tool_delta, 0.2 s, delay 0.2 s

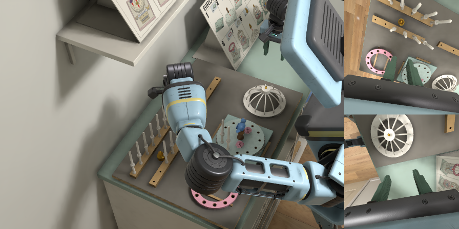R 283 1218 1273, 0 100 0, -88 0 48, 52. L -39 1184 950, 1 100 -1, 34 0 94, 24. Base. Camera 2196, -5 77 64, 100 6 0

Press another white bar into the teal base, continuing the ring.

R500500500 L554461558500501500500
